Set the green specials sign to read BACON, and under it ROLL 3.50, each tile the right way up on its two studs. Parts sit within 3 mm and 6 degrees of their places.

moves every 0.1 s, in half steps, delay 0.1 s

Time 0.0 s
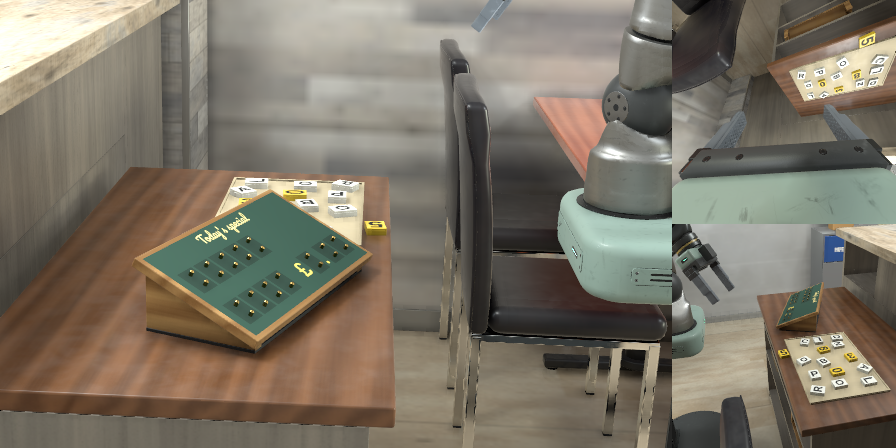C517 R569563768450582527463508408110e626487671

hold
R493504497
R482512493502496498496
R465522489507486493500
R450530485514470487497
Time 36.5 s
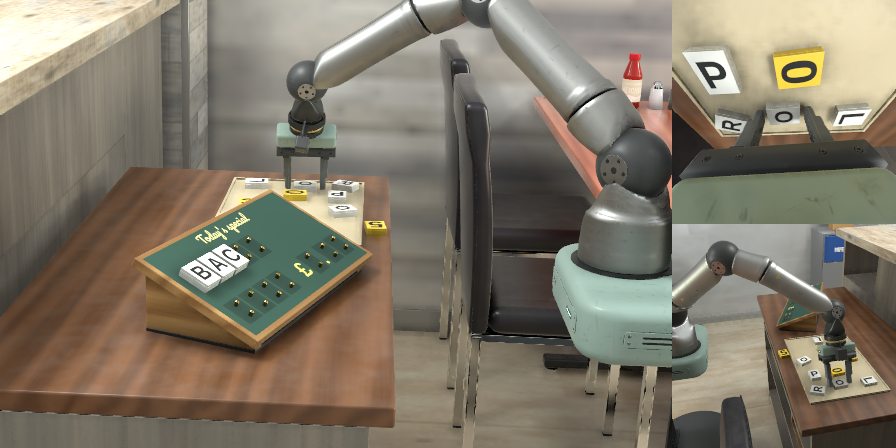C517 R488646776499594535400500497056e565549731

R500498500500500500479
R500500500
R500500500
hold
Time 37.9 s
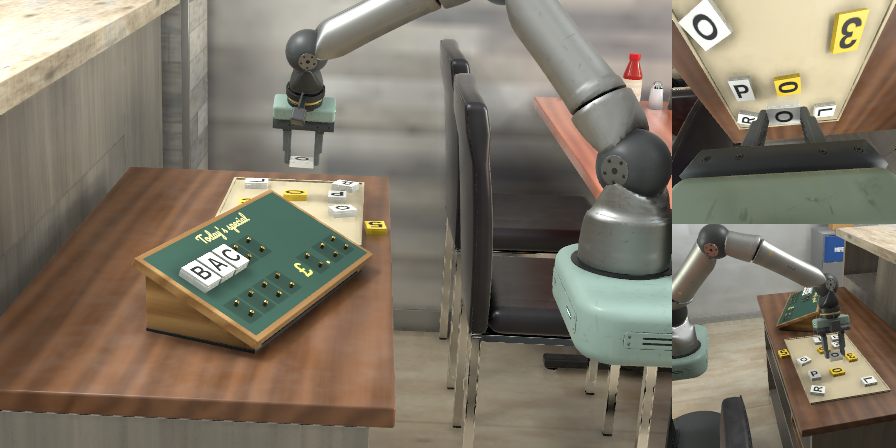C517 R487628757496593535400495501044e570538722

R490460388491508518500
R490462388489508518500
R489466384487508517500
R491470383485510515500
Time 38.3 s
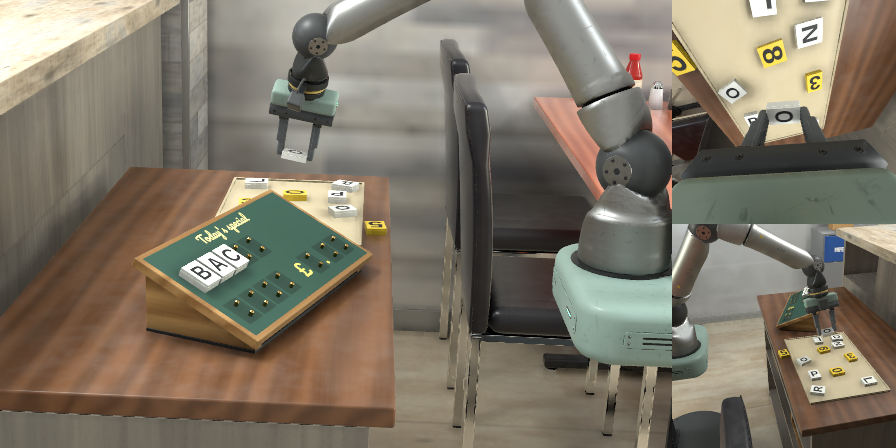C517 R484619731485594530402482508044e575528710

R491472382485510515500
R491472382486510513500e512482469
R491474383489508508500e504490471
R492478385493510505500
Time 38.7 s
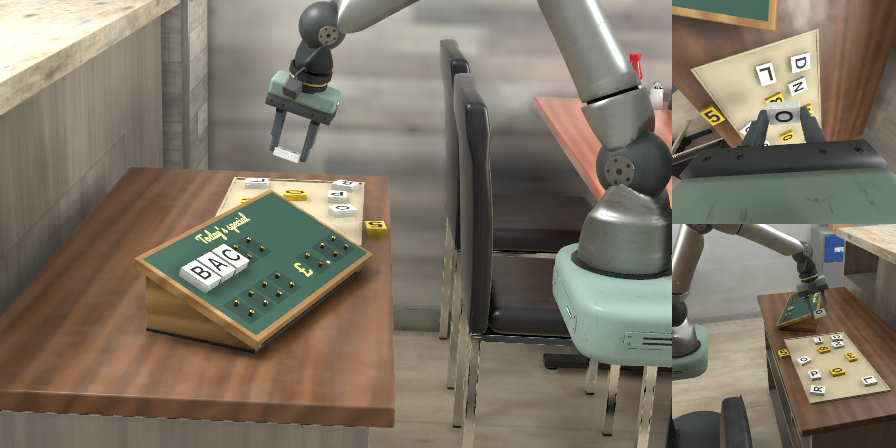C517 R482613705477595522406473518044e579523701

R491480383496512503500
R492482385502512502500
R492488385508512500500
R492490385512512500500
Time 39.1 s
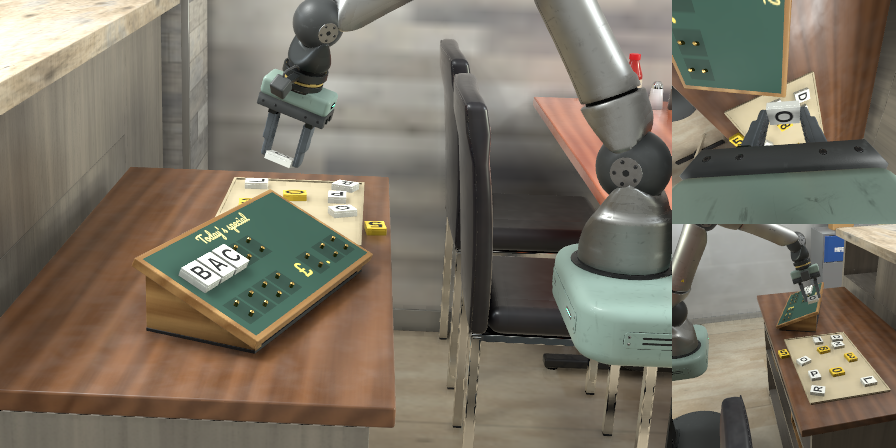C517 R481609679477594524408471527044e576522692

R492492387514512499500
R492496389518514500500
R492502387519514502500
R490510388517512505500
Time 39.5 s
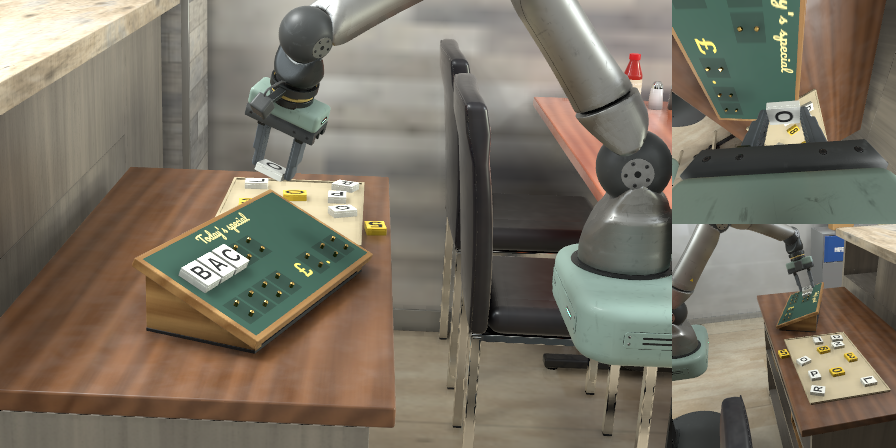C517 R479607654480591537411467532044e566527679

R490518390513510506500e447548429
R489532392509508506500e450552430
R485548413505506505500
R482558438
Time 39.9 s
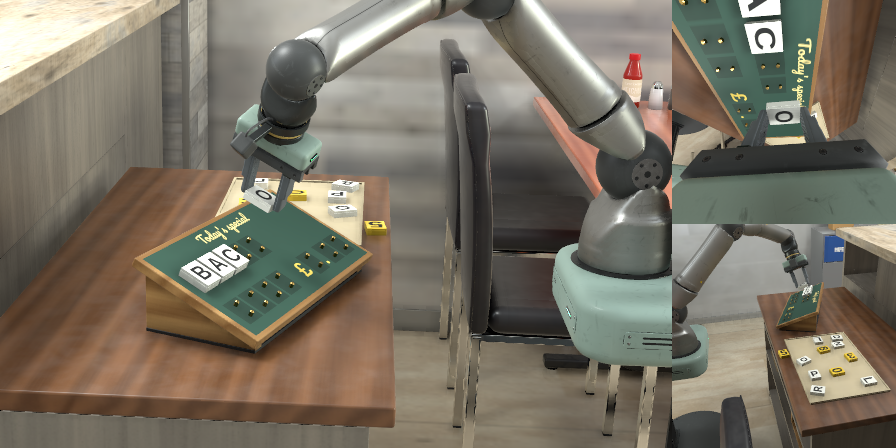C517 R476613630480586547415461536044e555537663

R482550469500500502500
R486536491
R492520502
R496510503
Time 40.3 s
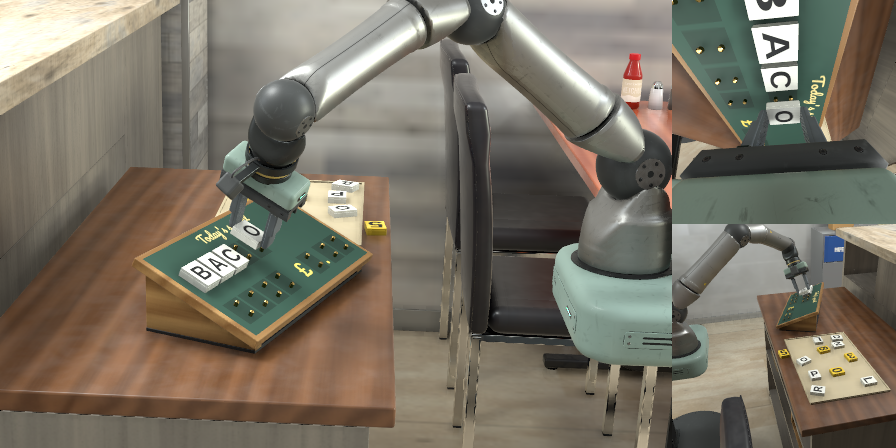C517 R473623624479585548416460536044e549545655

R498504502
hold
R500500500
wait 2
R498508500
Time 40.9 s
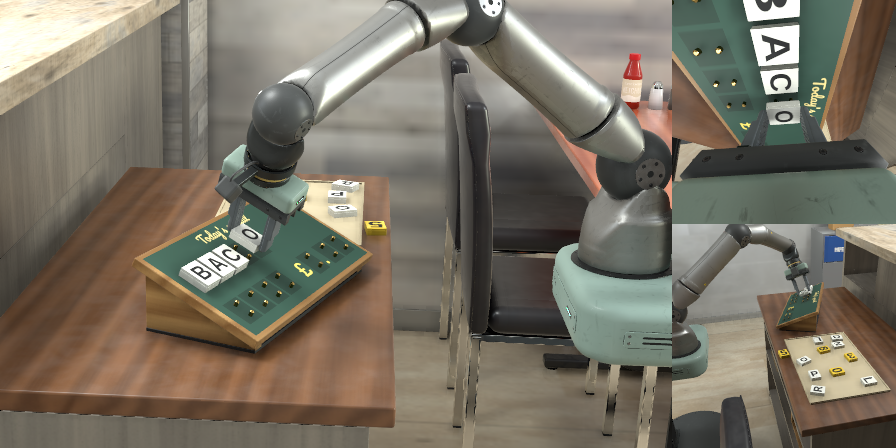C517 R473623625479586547416460536044e548546656

R494514501
R493516504
R493514504
R495512503
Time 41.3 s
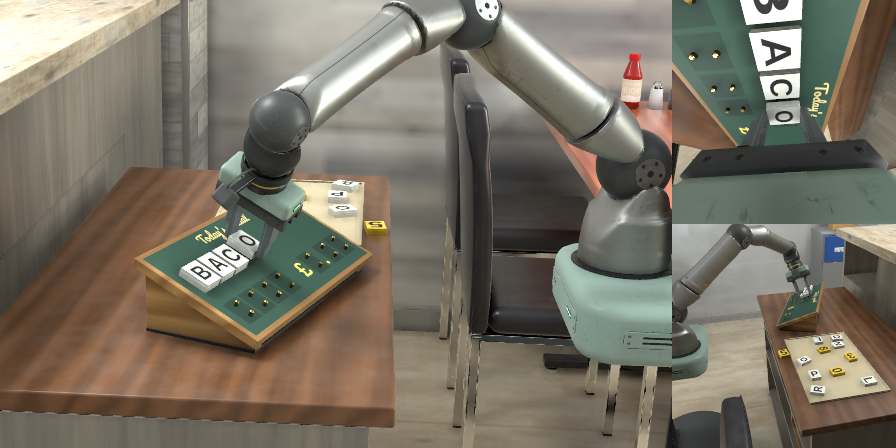C517 R472626625479586547416460536044e547547655

R496510501
R498508500
R498508500
R498504502498500500500
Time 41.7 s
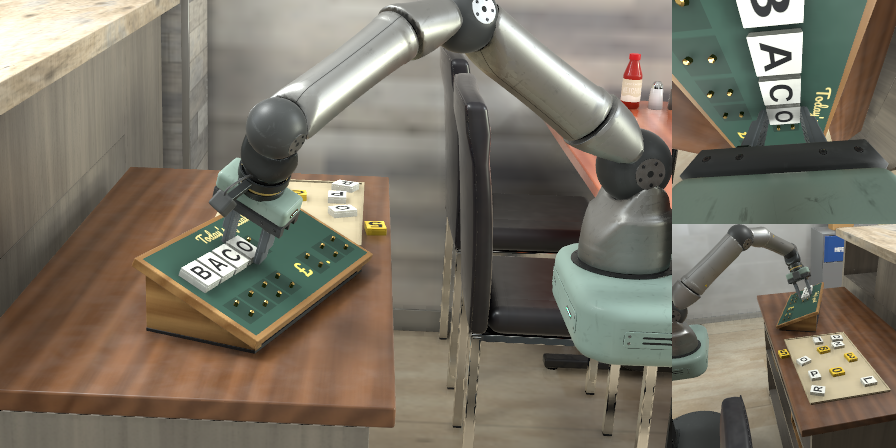C517 R471628625479586547416460536044e546548655

hold
hold
hold
R500502500500500500512
hold
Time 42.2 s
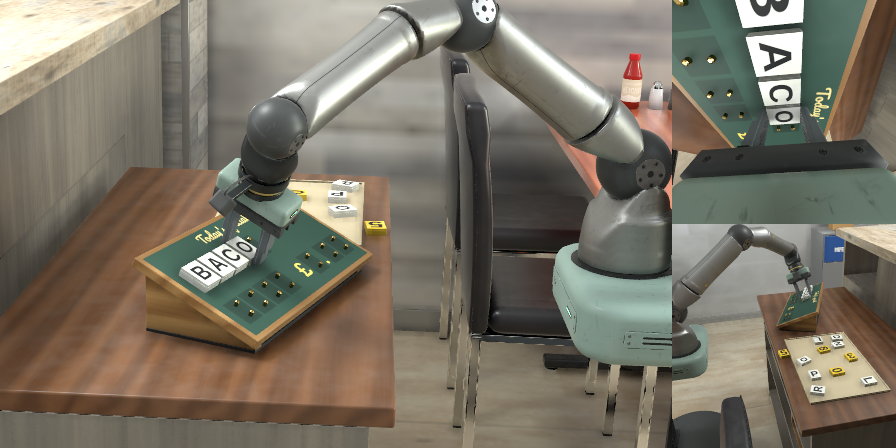C517 R471629625479586547416460536044e546548655

hold
hold
hold
hold
R505486497
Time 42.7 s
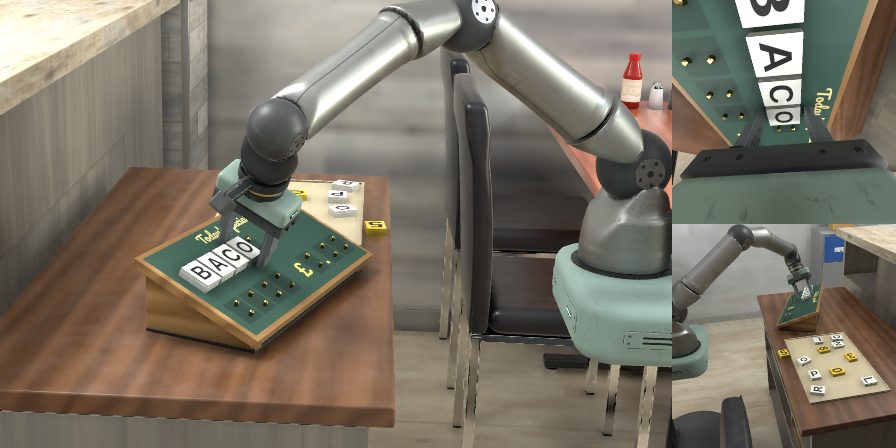C517 R471629625479586547416460536056e546548655

R510470498
R515444513500500498500
R513426536499496496500
R505428566493490493500e533450565
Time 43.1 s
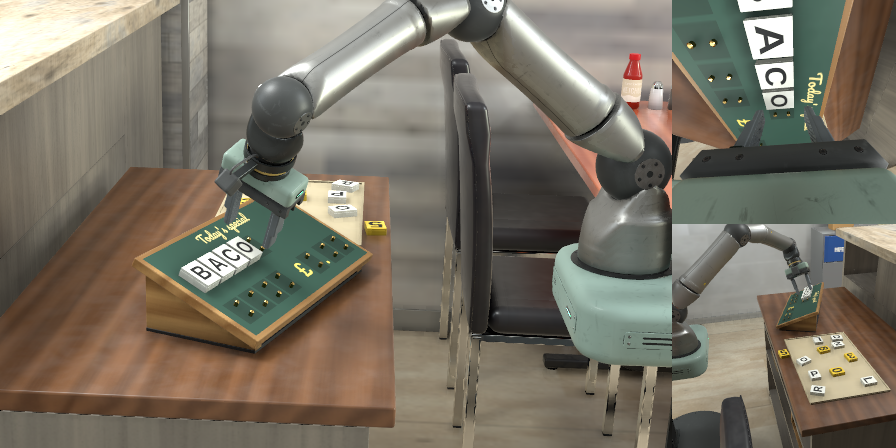C517 R473620627479586546415460536056e549544657

R496442593484486493500e535450587
R491458608476484494500
R491466608475482497500
R488476613475480499500
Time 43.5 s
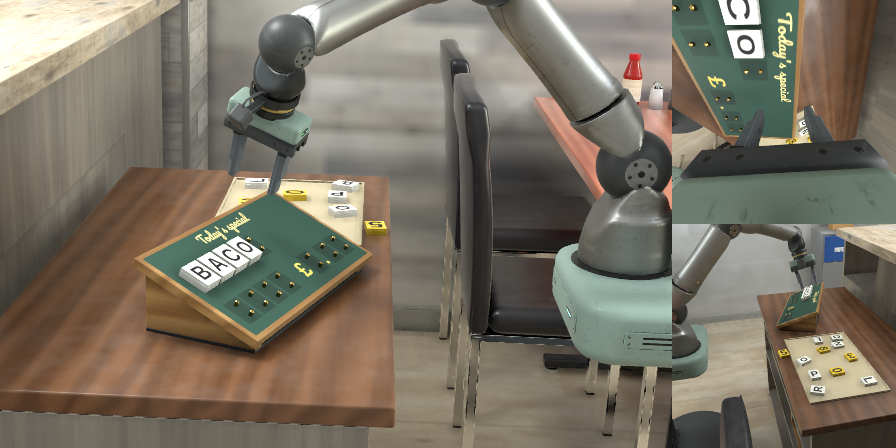C517 R472608648478592532410468530056e558533674

R488484615480480500500
R489490618490482500500
R489498618499482496500e516500560
R488510623508484490500e496514552
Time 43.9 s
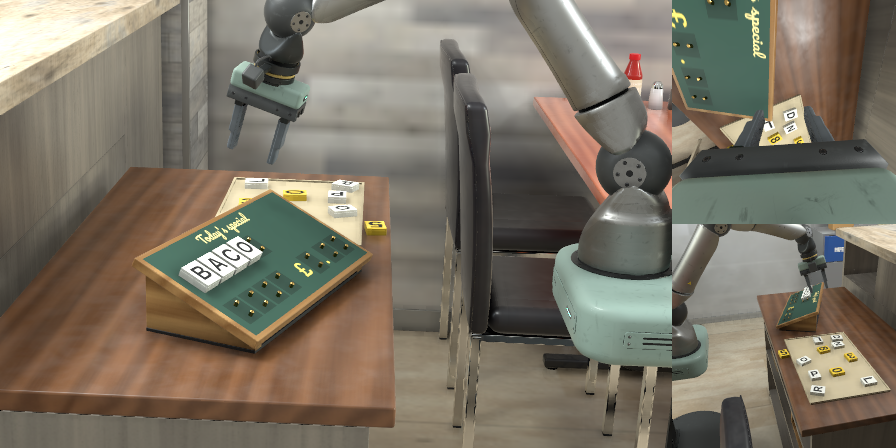C517 R470605674475595518406472520056e567528691

R488522625517486484500e481522540
R491536618522486479500
R491552612522486475500
R491570600519488474500
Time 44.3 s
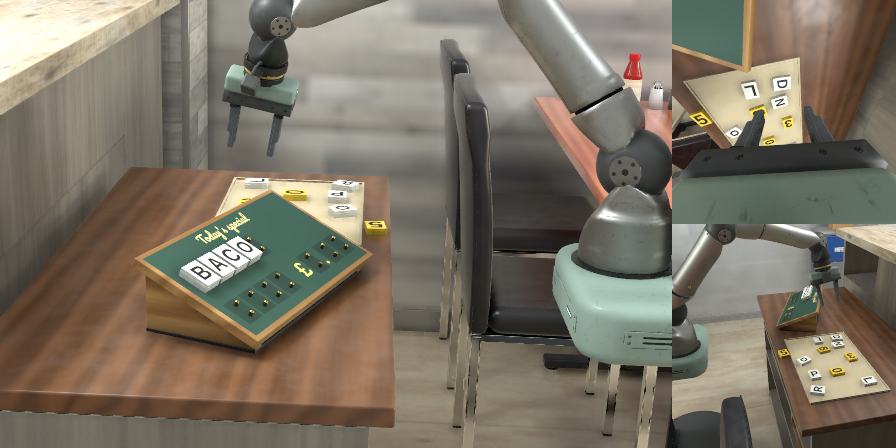C517 R467611701486595528402483506056e563532700

R494584583513488475500
R497594556507490482500
R499592535502494491500
R499568516502496498500
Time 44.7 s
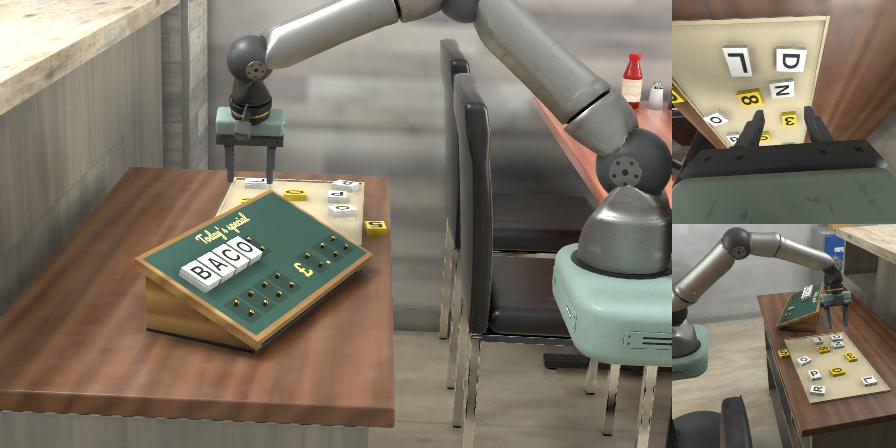C517 R466630717498594534400499497056e553544706

R499542506
R500518500500500500500
R500506498
hold
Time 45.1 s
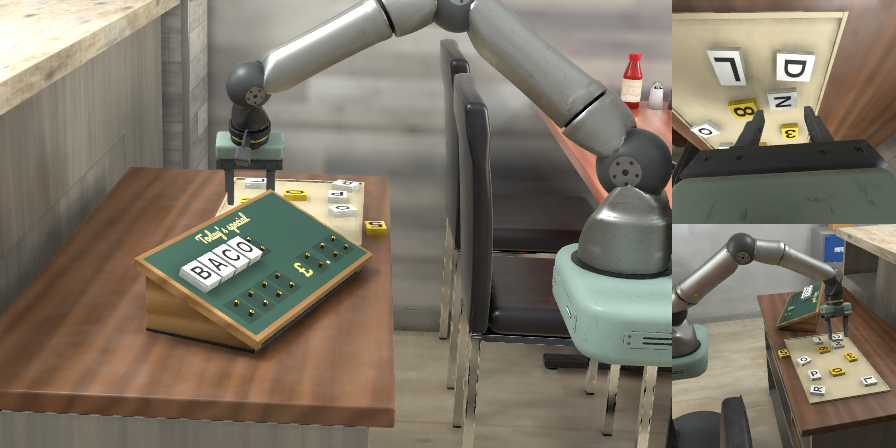C517 R466638718499594535400500496056e550548708

hold
R500506502e500506508
R500514502
R503528504
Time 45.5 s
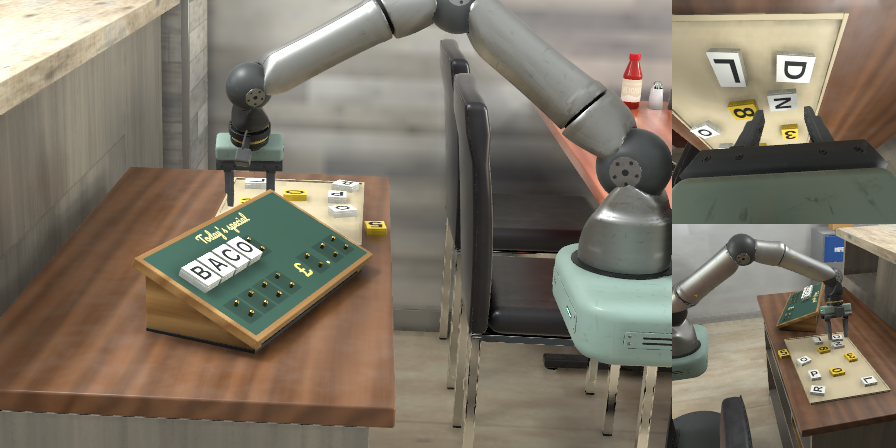C517 R466639718499594535400500496056e550548708

R502534502
R500528502
R500520500
hold
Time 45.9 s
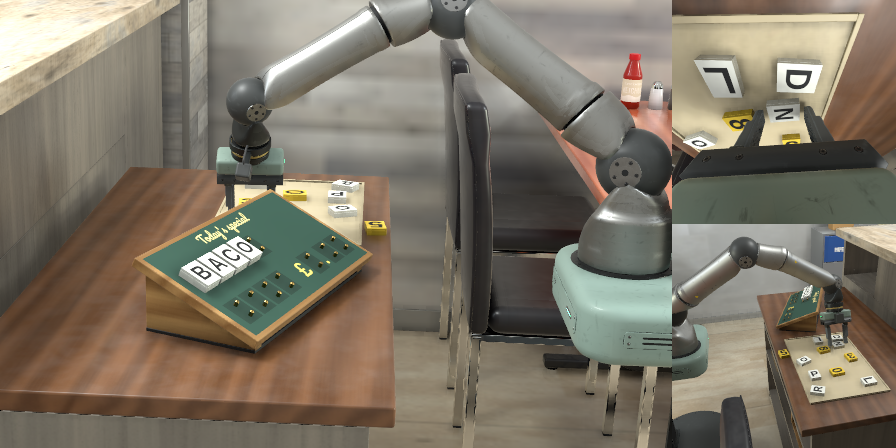C517 R466645718499594534400500496056e548551709

hold
R500500500500500500479
hold
hold
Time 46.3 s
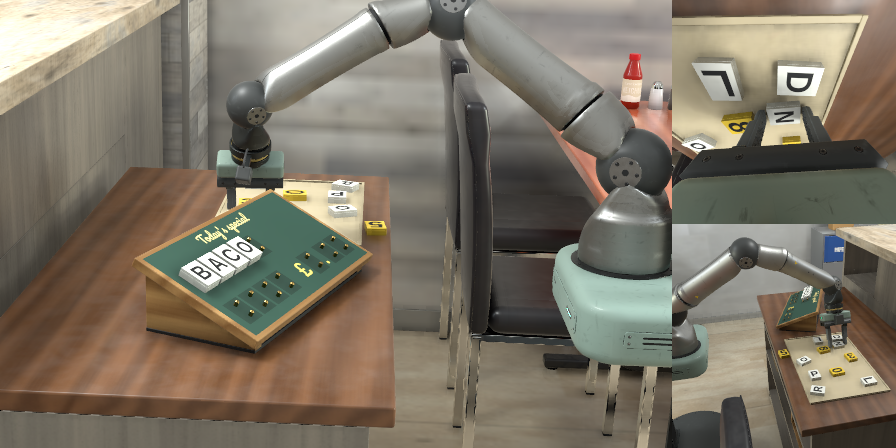C517 R466646718499594535400500496044e548551709

hold
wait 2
R500484500
R500466498
R501438494500502502500
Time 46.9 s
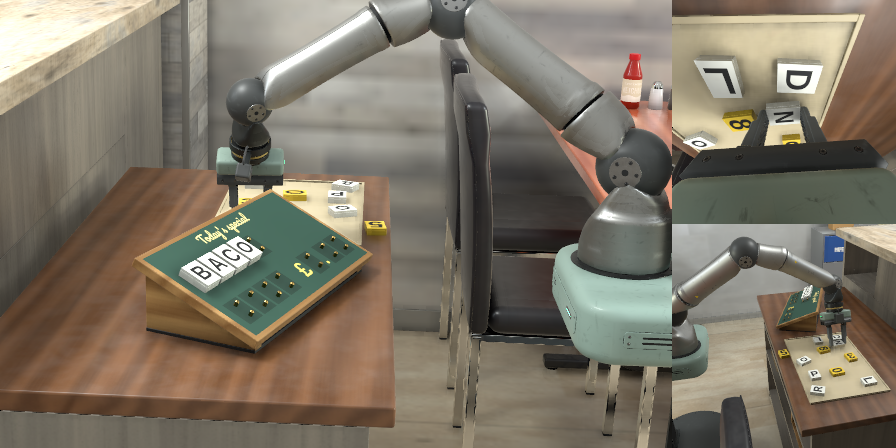C517 R466644718499594535400500496044e548551709

R501414485501504504500
R504398467498508511500
R506396448493512518500
R510406429488512523500e555442481
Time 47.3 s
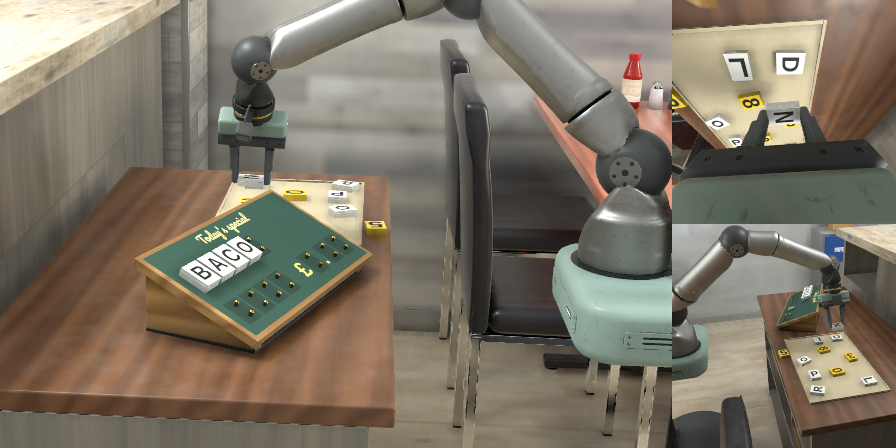C517 R467624713494594534400494500044e554542705

R514418414483512526500
R515434399478514525500
R517446389478514521500
R518462384482514514500
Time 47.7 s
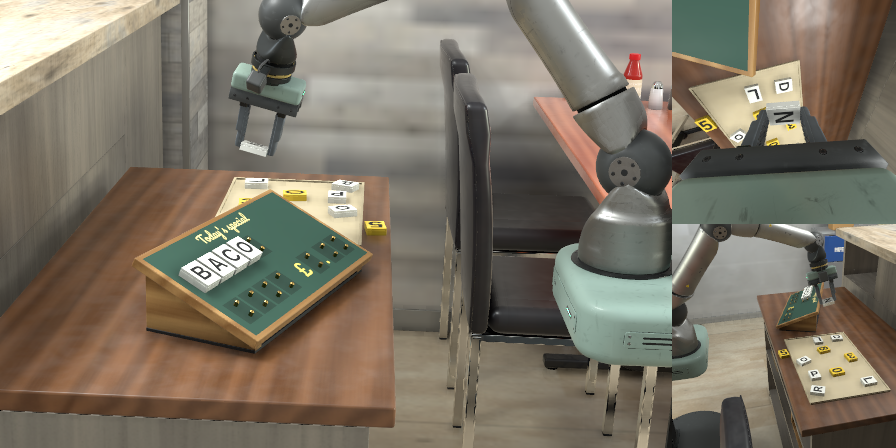C517 R470607692479595522404476513044e566530700

R520474384491516508500
R519486382503518504500
R520494384510520500500
R521506388518520498500e463516436
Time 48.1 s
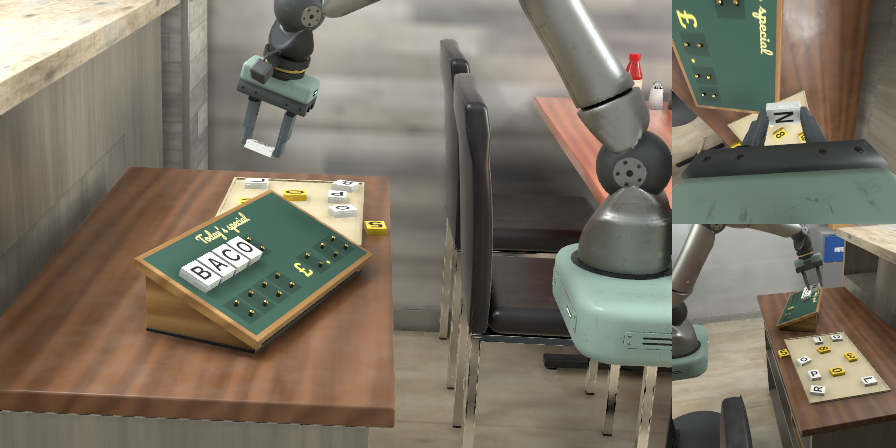C517 R474602666476595522408471526044e570525689

R519520390524520499500e453528430
R516534395525518503500e452534422
R513548402522516508500e456540421
R506566425516514507500
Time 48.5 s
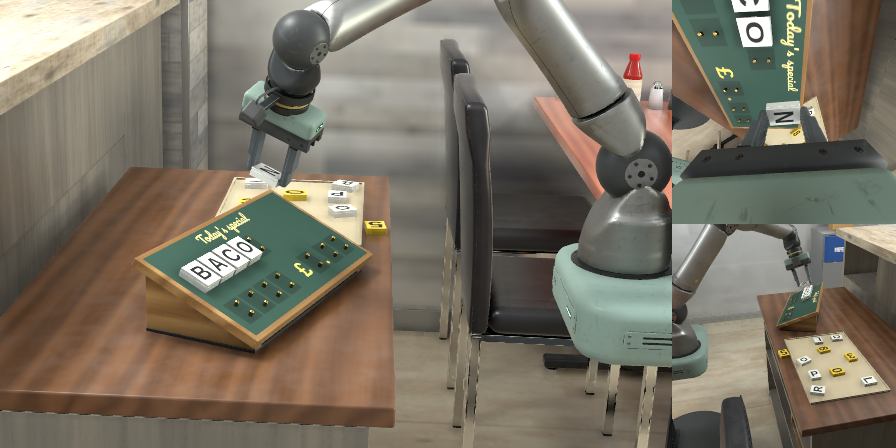C517 R478608642480589541413465534044e561530674

R496576450507508505500
R489562478501504504500
R491538496
R492520502
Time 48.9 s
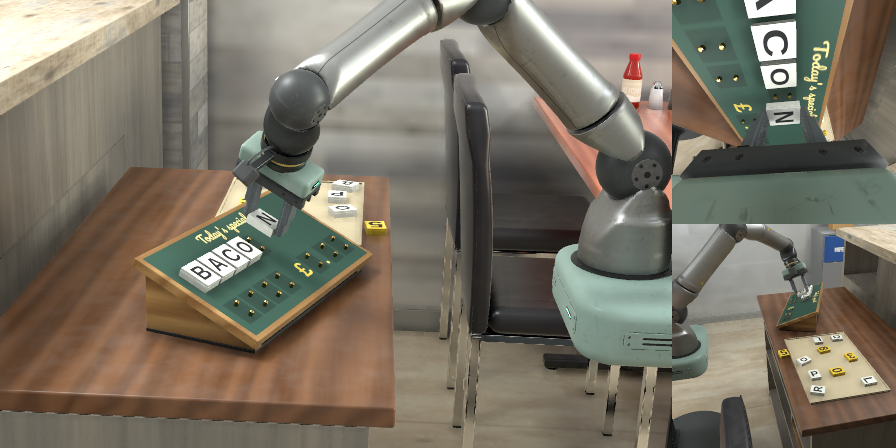C517 R478621633479586547416460537044e553539663

R495512503
hold
hold
hold
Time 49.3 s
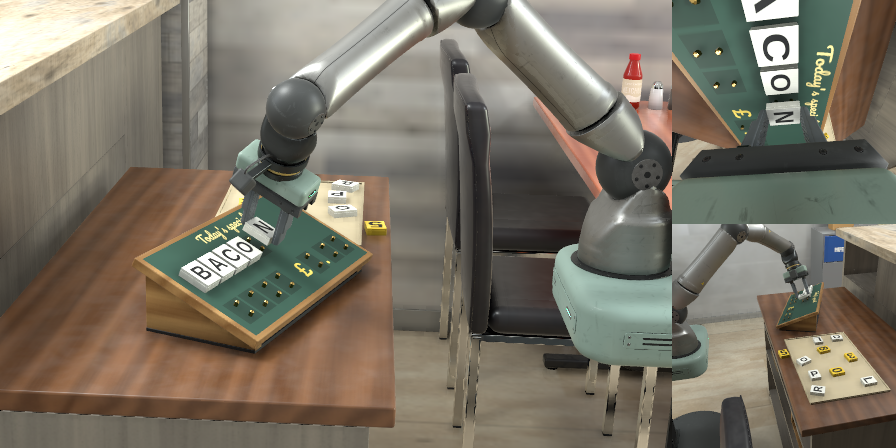C517 R477624634479586547416460537044e552540663

hold
R496506501
R494514501
R495518503
R495516503
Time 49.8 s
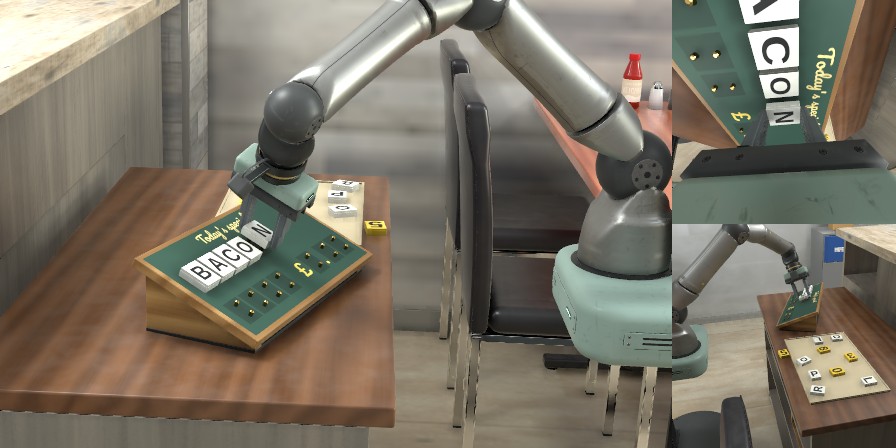C517 R476626634479586547416460537044e551541663

R495512503
R494510501
R496508501
R498506500
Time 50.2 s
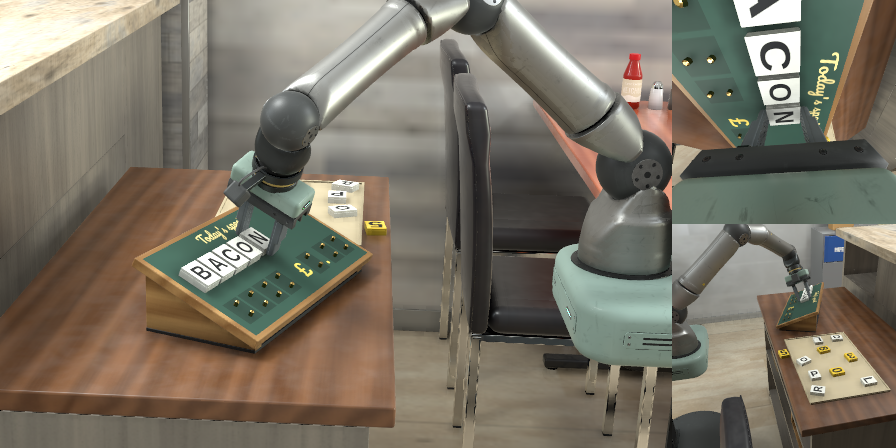C517 R475628634479586547416460537044e549543662

hold
R500502500
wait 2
R500502500500500500512
hold
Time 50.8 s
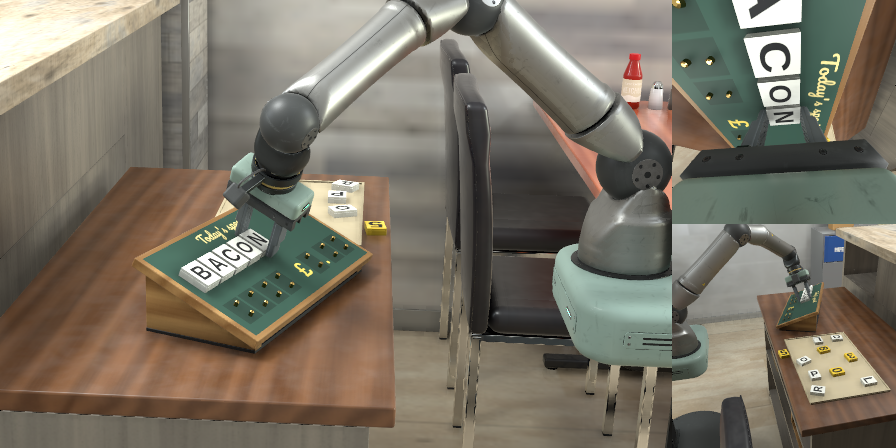C517 R475629635479586547416459537049e549543662

hold
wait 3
R506488499
R512472500
R520450517498504502500
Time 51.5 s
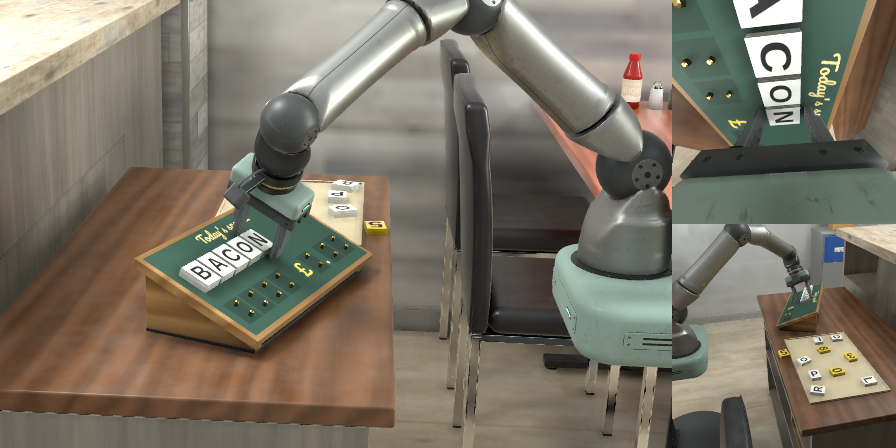C517 R475628634479586547416460537056e550542662

R527440542495512505500
R528448572490528510500
R524464593483542516500e552450557
R522478600478550521500e552456559
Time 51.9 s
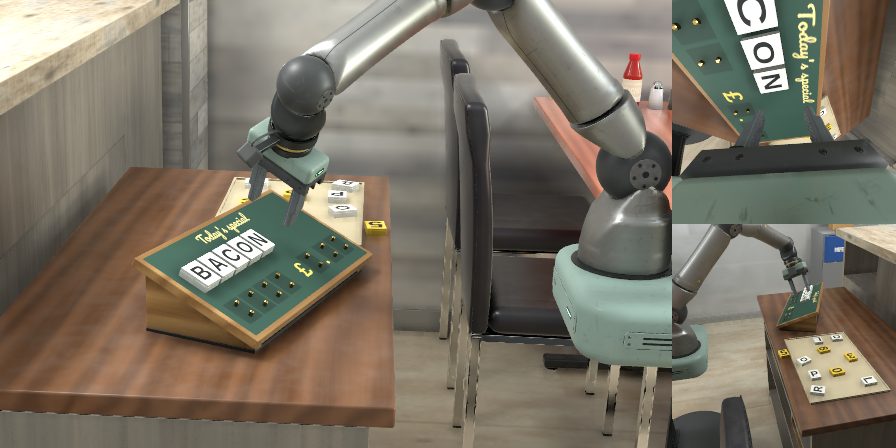C517 R480617643480587545423457547056e559533668

R521488596474554522500
R518496590471556520500
R516498593471556520500
R518500590471556520500
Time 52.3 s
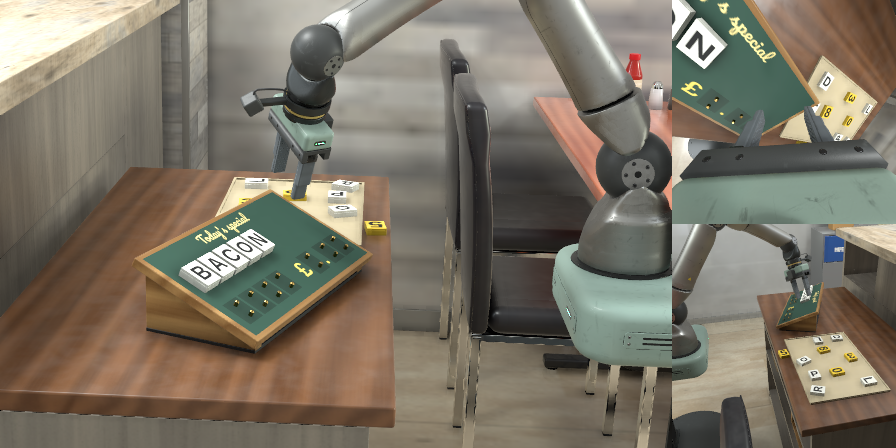C517 R485614665482592535457460581056e570524680

R518502592471556520500
R518506592475556519500
R519508594477558517500
R519508594481560516500
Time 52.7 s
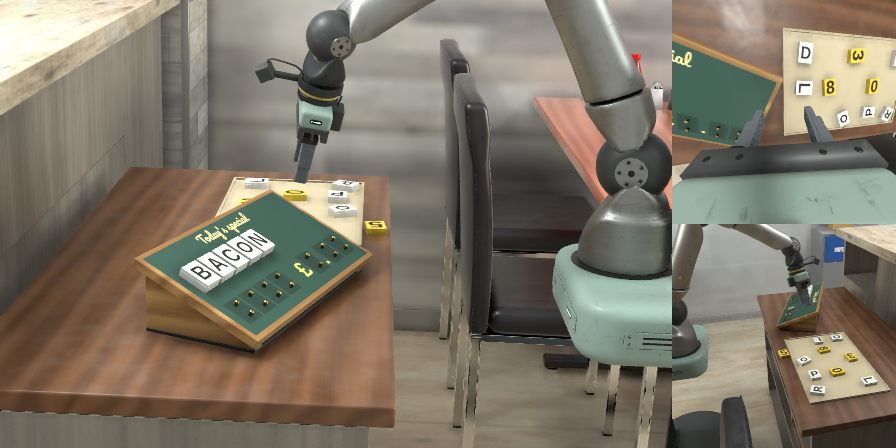C517 R489615688480595523507478597056e582519687

R517510597484562513500
R519512596488564511500
R519514598489564508500
R519514596493564507500
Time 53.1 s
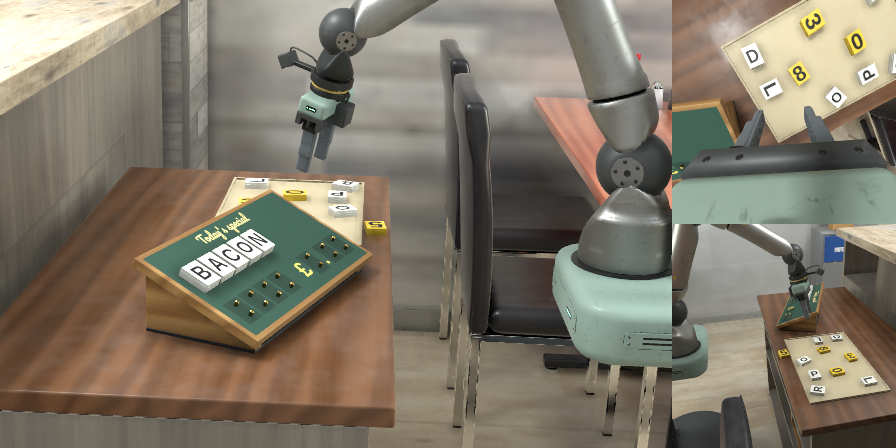C517 R493617707481596521549491587056e584518690

R519516596499566504500
R519516596500566502500e476514523
R519518596502564500500e471518526
R521520598504566499500e466522525
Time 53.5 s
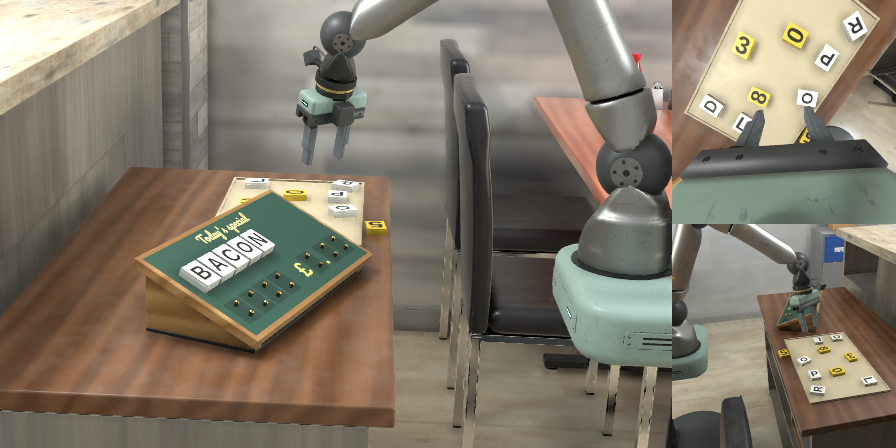C517 R497620728489596526585496553056e581520694

R518520592506566499500
R519522594506566501500
R521524594507564503500
R521526598507562503500
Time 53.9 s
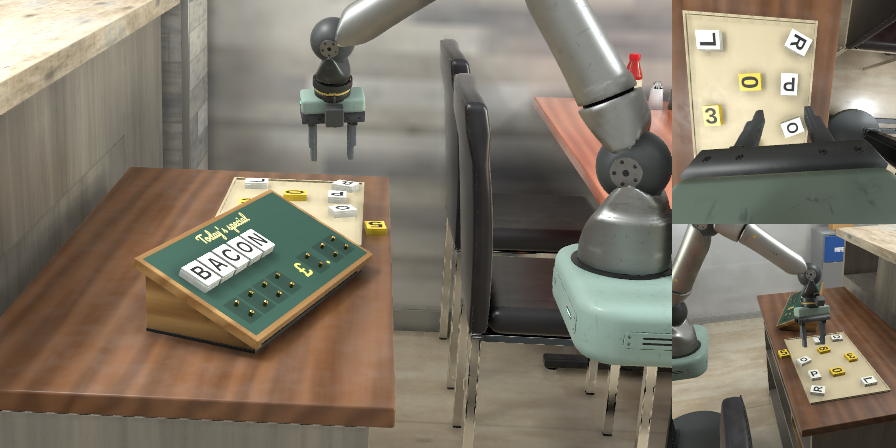C517 R501625749504595531600495504056e573526700

R522530600507558505500
R521536596505544505500
R518538582503528504500
R513534555502514502500
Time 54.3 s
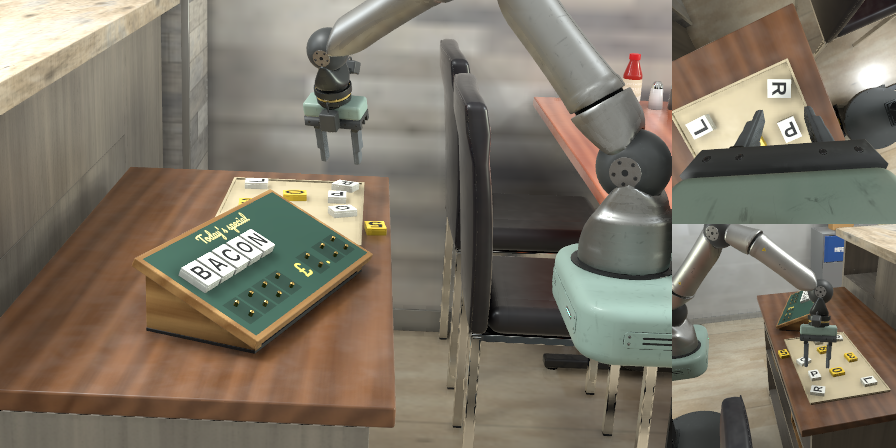C517 R506632771514594530592498462056e564534708

R507526527
R502512510500500502500
R498504502
hold
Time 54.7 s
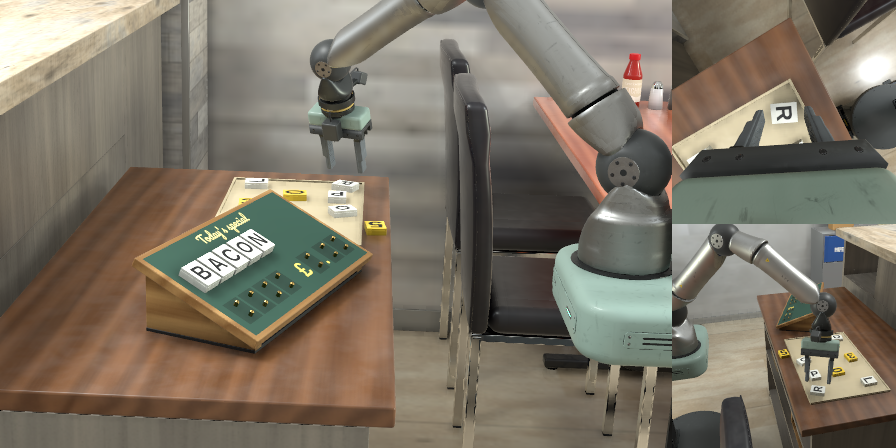C517 R508637779515594530590500456056e562539713

R500500500
hold
R500506500
R500516498e500504508
R500528498
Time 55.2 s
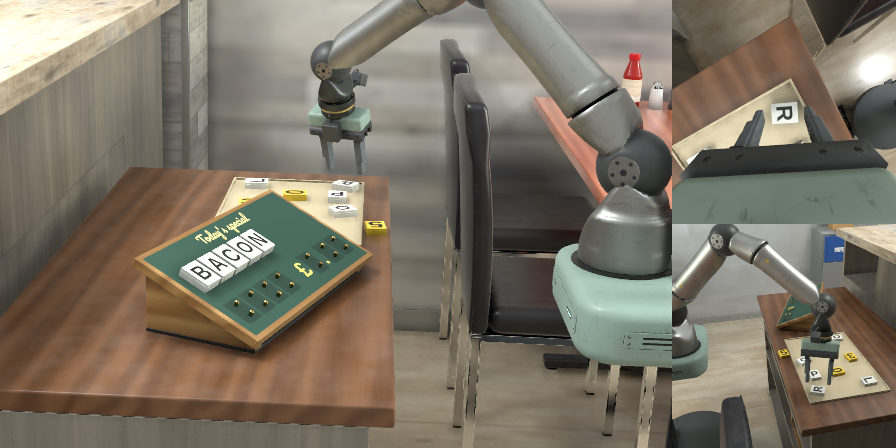C517 R508638779515594530590500456056e562539713

R500534500
R500530500
R500520500
R500508500
